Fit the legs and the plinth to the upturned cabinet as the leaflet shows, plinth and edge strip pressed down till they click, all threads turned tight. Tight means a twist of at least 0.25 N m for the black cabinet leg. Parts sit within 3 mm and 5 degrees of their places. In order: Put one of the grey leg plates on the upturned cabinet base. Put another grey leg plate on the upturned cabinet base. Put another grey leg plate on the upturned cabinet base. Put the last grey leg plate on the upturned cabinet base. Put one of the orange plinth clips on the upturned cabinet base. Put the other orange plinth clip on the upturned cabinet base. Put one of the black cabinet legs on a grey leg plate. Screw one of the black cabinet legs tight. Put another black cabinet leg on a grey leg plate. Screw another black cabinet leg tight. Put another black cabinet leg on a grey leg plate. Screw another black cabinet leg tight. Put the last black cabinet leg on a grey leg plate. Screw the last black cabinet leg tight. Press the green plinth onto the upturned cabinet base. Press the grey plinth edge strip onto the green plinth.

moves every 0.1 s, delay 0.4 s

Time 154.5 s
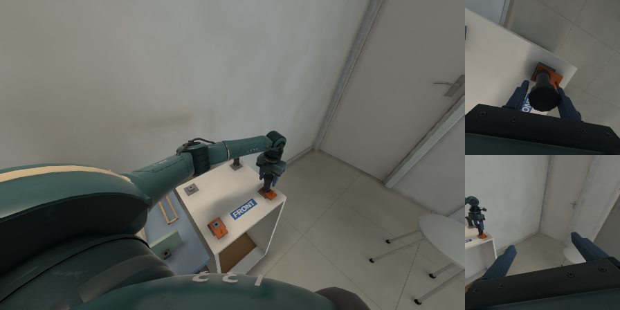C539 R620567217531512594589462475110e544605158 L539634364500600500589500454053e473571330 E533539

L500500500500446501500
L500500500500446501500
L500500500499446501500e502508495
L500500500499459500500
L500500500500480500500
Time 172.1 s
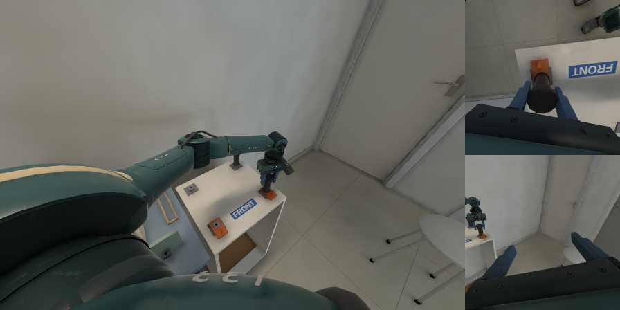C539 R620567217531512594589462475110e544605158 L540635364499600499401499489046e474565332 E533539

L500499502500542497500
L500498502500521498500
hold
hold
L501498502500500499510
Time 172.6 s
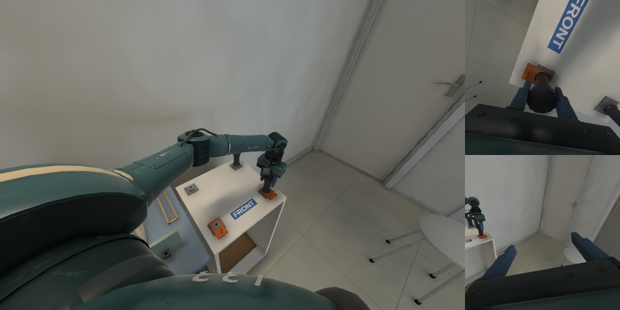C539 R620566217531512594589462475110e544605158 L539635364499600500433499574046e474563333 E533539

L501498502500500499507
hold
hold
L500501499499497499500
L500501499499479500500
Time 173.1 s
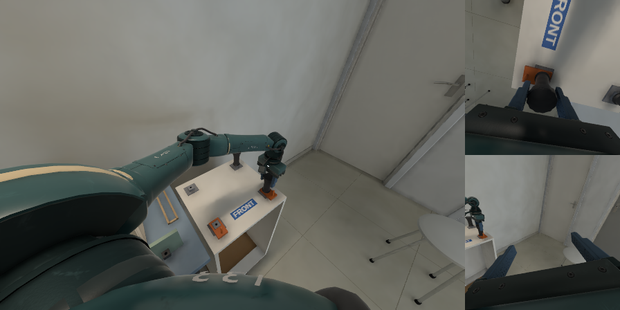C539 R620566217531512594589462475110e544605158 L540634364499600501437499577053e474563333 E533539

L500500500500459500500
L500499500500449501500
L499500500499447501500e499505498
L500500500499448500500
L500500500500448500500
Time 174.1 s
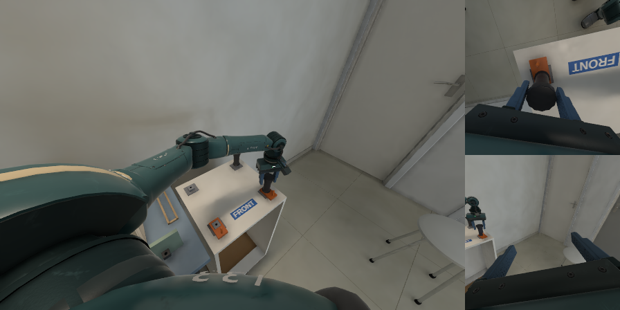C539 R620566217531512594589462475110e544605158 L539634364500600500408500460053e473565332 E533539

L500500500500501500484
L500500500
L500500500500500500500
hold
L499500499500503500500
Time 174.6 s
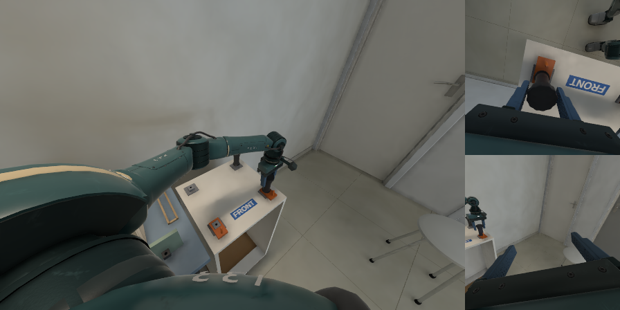C539 R620567217531512594589462475110e544605158 L539634364500600500422500437048e473566332 E533539

L499500499500521500500
L499500499501540500500
L499500499501550499500
L499500499501551499500
L499500499501552499500
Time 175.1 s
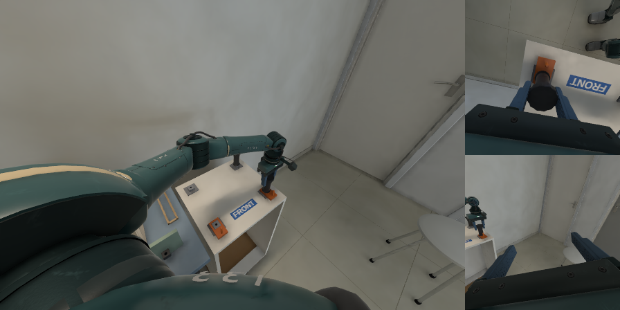C539 R620567217531512594589462475110e544605157 L540634364500600500415500447045e473565332 E533539

L499500499501549498500
L499500499500530498500
L499500499500512499500
hold
hold
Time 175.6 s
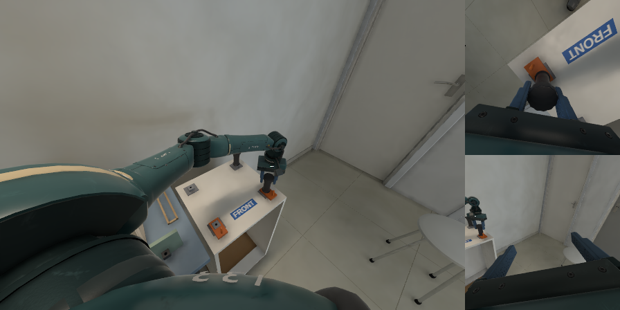C539 R620567217531512594589462475110e544605157 L540634364499600500406499534045e474564332 E533539

L498500499500503499517
hold
hold
hold
hold
hold
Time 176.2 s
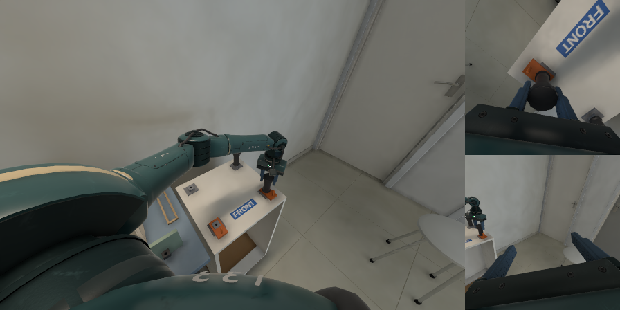C539 R620567217531512594589462475110e544605157 L540634364499600500410499543051e474564332 E533539

hold
hold
L500490500
L500478500
L501468500
L500465500
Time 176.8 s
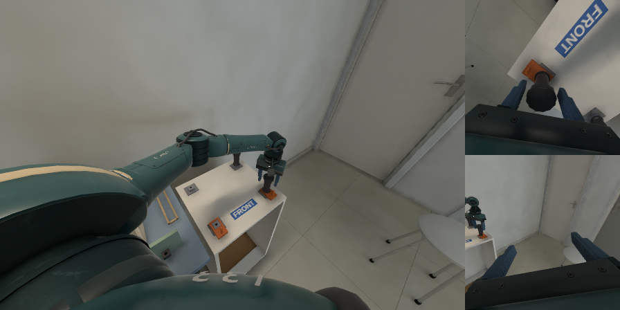C539 R620567217531512594589462475110e544605158 L539634364500600500410500544062e473564333 E533539

L500467500
L500474500
L500486500
hold
L500500500
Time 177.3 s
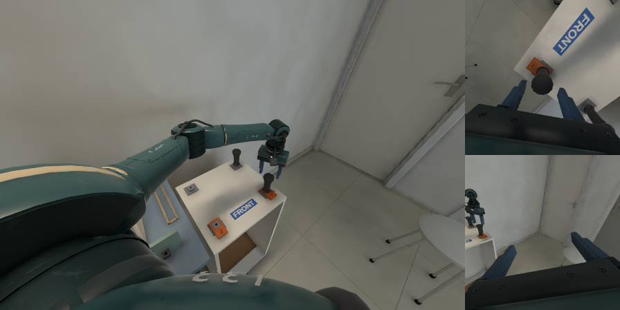C539 R620566217531512594589462475110e544605158 L539619364500600501410500544062e471557335 E533539

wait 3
B497502503
B486507512
B472514525
B459520536
B454523540
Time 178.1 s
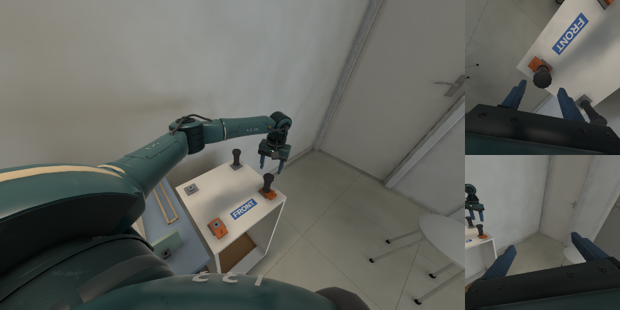C539 R620567217531512594589462475110e544605157 L539615364500600500410500544062e470555335 E533539

B455523539
B463519533
B475513523
B489505510
hold
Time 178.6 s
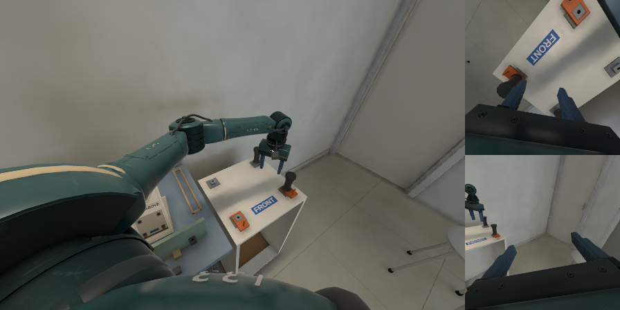C539 R620566217531512594589462475110e543605157 L540615364500600500410500544062e467555334 E533539

hold
hold
hold
hold
hold
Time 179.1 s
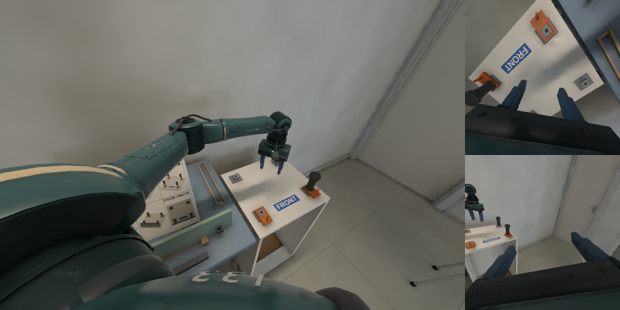C539 R620567217531512594589462475110e544605158 L539615364500600500410500544062e470555336 E533539

L487496505500493500500
L473491510500485500500
L461488513500479500500
L454486515500476500500
L450486516499474500500
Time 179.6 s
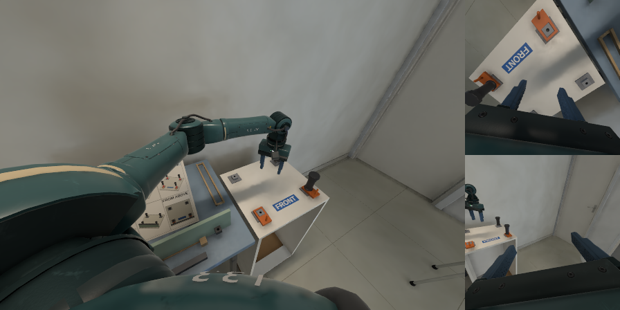C539 R620567217531512594589462475110e544605158 L539615364500600500410500543062e468555336 E533539

L448486515499473500500
L448487513499473500500
L448488512500473501500
L448490511500474501500
L448490510499474500500
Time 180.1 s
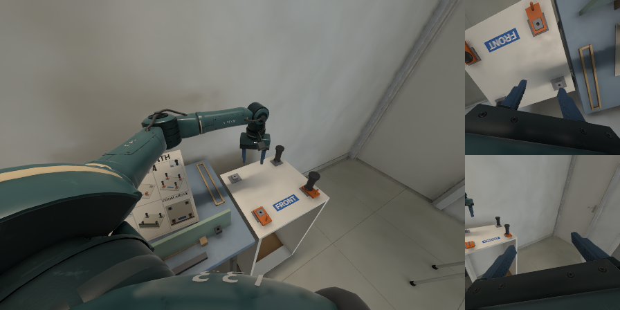C539 R620566217531512594589462475110e544605158 L516608372500600500400500502062e447552337 E533539

L446491508499473500500
L446492506500473501500
L445493505500473501500
L446494504499473500500
L446495502499473500500
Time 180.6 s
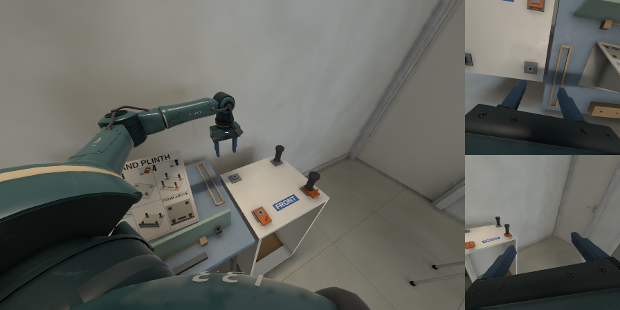C539 R620566217531512594589462475110e544605158 L487602377500600500412500453062e425548331 E533539

L446496500500473500500
L446497498500474500500
L445498497500474500500
L445500496500473501500
L446501494499473501500
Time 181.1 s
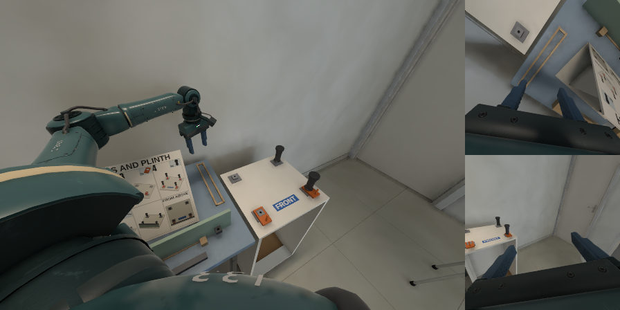C539 R620566217531512594589462475110e544605158 L458599379500600500447500415062e407545321 E533539

L446502492500473500500
L446503491500473500500
L446504489500473500500
L447506488500473500500
L448507486500473500500
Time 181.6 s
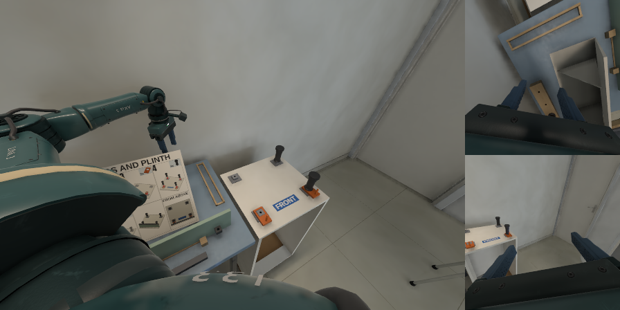C539 R620566217531512594589462475110e544605158 L428599376500600500495500400062e394541308 E533539

L447507485500473500500e488495479
L448508484500473500500
L450508484500474500500
L451509483500474500500
L454509483500476500500
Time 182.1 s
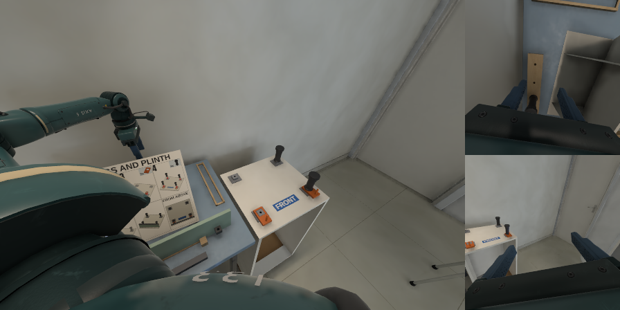C539 R620567217531512594589462475110e544605158 L399602369500600500545500410062e386536295 E533539

L464508486500481500500
L475505490500487501500
L488503495500493501500
L496501499
L500500500
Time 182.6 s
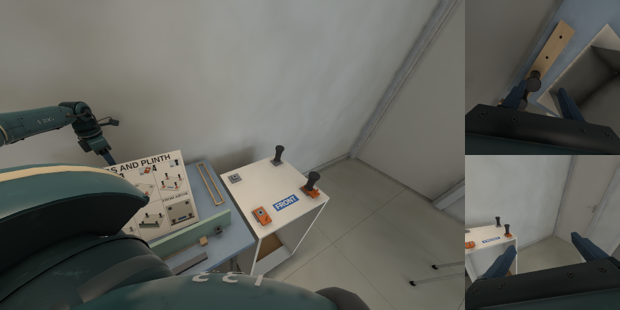C539 R620566217531512594589462475110e544605158 L373606360501600500581500441062e383533287 E533539

hold
hold
hold
hold
L500500501
hold
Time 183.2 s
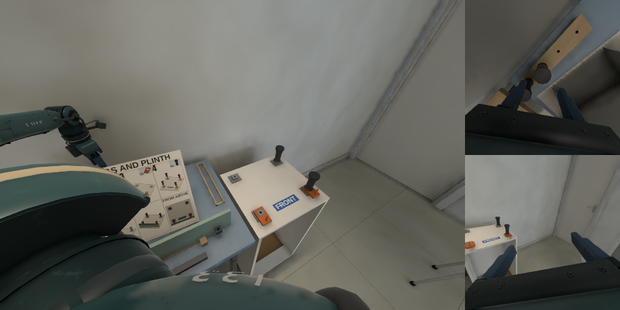C539 R620566217531512594589462475110e544605158 L369607358500600500586500448062e383533287 E533539

L501500501
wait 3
L500511501
L500523502
L501530503
L501531503
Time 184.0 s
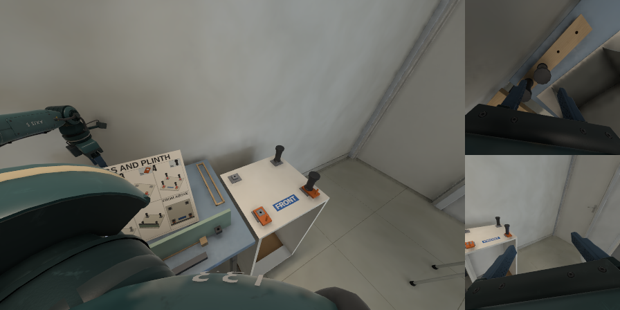C539 R620566217531512594589462475110e544605158 L369607358500600500586500448062e383533287 E533539

L501529502
L500525501
L500521501
L500517500
L500510500
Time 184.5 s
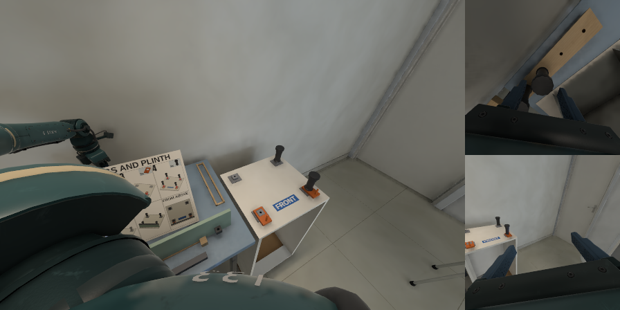C539 R620566217531512594589462475110e544605158 L369622359500600500586500448062e385536293 E533539

L500504500
hold
hold
L500500500499500500460
L500500500500500500460
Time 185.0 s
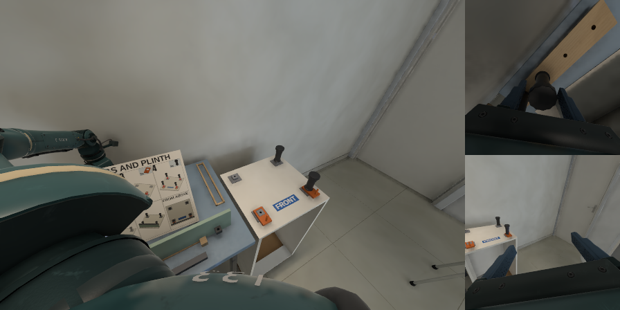C539 R620566217531512594589462475110e544605158 L369630360500600500586500448062e387538296 E533539

L500500500500500500460
L499499500500500500460
L500499500500500500490
L500499500500500500490
L500500500500500500490
hold
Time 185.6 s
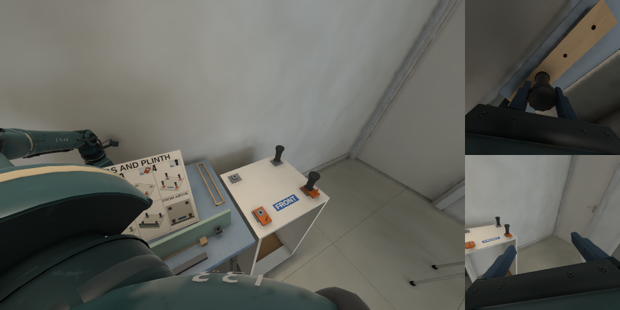C539 R620566217531512594589462475110e544605158 L369630359500600500586500448046e387538297 E533539

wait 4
L500486500
L502472500e493495486
L511466501500499500500e493494483
L522467502e494496487
L534470505499498500500e497496491
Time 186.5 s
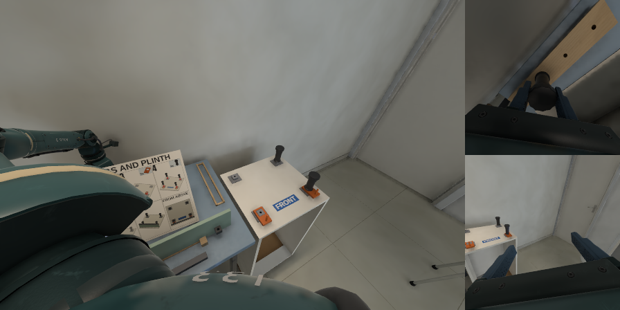C539 R620566217531512594589462475110e544605157 L369628359500600500586500448046e387537295 E533539

L543474507499497499500e500497500
L549478509
L552482510500498500500
L553485511500497500500
L552488510500497499500
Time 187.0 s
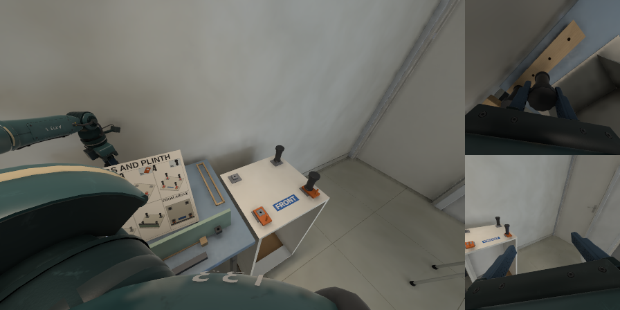C539 R620566217531512594589462475110e544605158 L383611362500600500587500451046e384535290 E533539

L553490510500497499500
L554492511
L554495510499498500500
L555498510499497499500
L555500509500497499500
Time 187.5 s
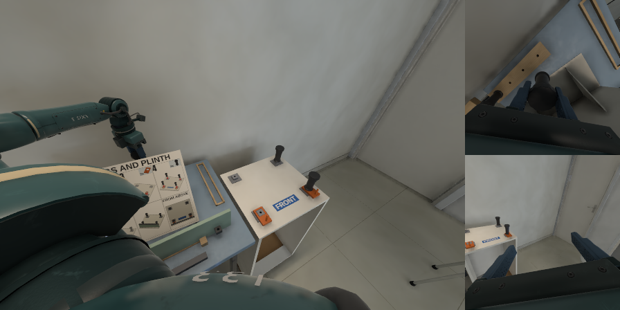C539 R620566217531512594589462475110e544605158 L411603368500600500590500455046e387537297 E533539

L555502509500498500500
L554505508500498500500
L554507508500497500500
L554510507500497499500e531508527
L554512507500497499500
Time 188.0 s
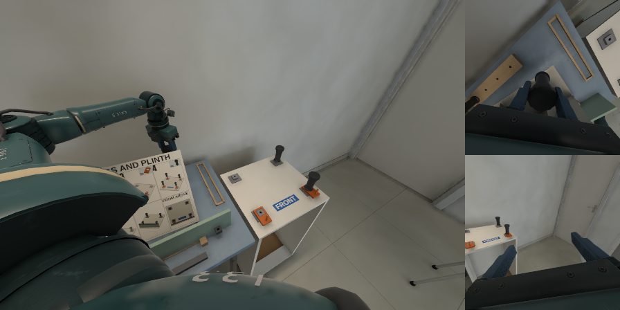C539 R620567217531512594589462475110e544605158 L440602373500600500591500459046e398543312 E533539

L552514506500497500500
L552518505500498500500
L550521504500498500500
L550523503500497500500
L547524503500497500500
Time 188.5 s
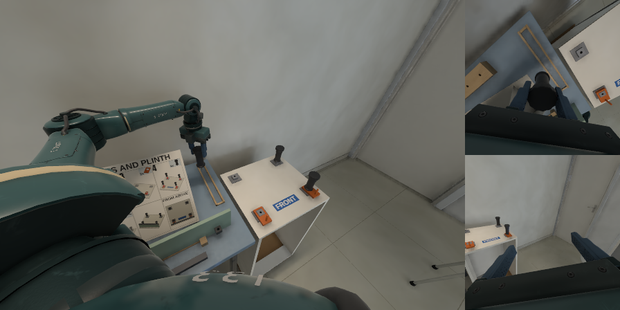C539 R620566217531512594589462475110e544605158 L469607377500600500594500465046e415548326 E533539

L543523502
L533519501500498500500
L523514500
L512508500
hold
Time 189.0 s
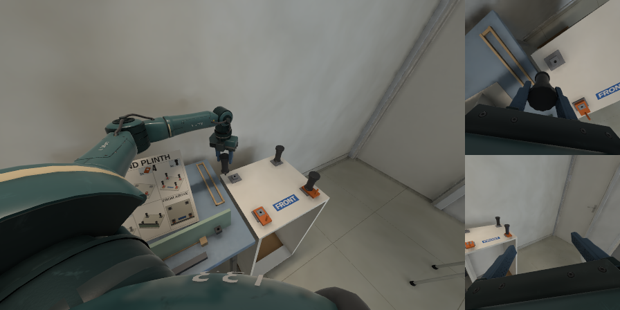C539 R620566217531512594589462475110e544605157 L495620380500600499595500468046e436556334 E533539

hold
hold
hold
L501500509
L502500518
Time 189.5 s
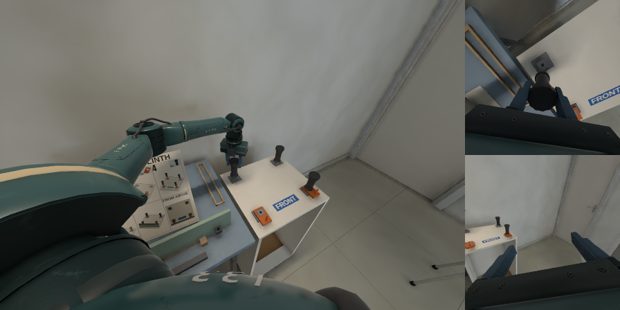C539 R620566217531512594589462475110e544605157 L502624380500600500595500470046e443558335 E533539

L503503517
L502506512501500500500
L500505506
L499504503
L500504500
L500505500
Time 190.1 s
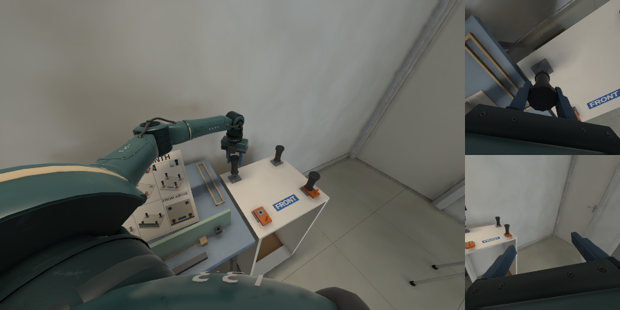C539 R620566217531512594589462475110e544605157 L502625386500600499595500470046e448558336 E533539

L500505500
L500505500
hold
L500501500
hold
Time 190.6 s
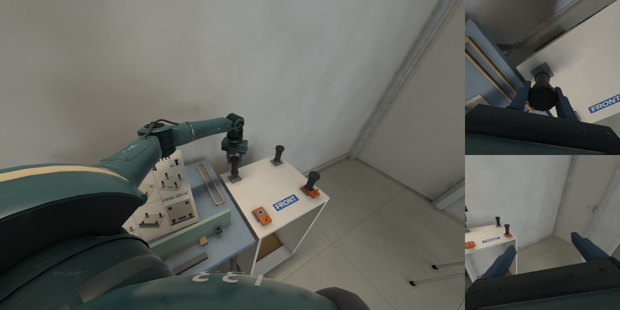C539 R620566217531512594589462475110e544605157 L502627387500600500595500470046e449559336 E533539

hold
hold
L500505500
L500510500
L500513500
L500511500
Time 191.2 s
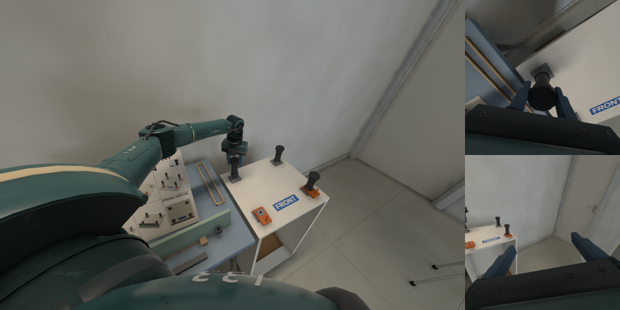C539 R620566217531512594589462475110e544605157 L502628387500600500595500470046e449560336 E533539

L500506500
L499505502500503500500
L499505502500521499500
L499505502501540499500
L498505502501549499500
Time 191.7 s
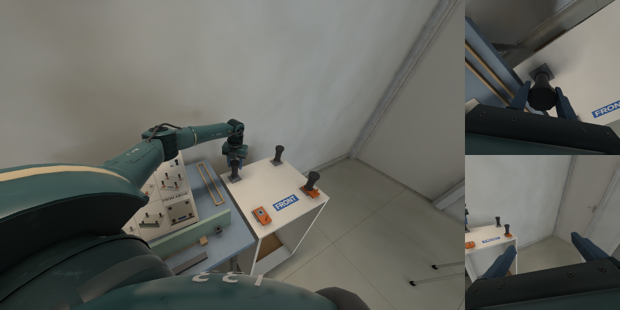C539 R620567217531512594589462475110e544605158 L503633387500600500595500470046e451562336 E533539

L498505502501551499500
L498505503501551500500
L498505503501551500500
L497505503501552500500
L497505504501552499500
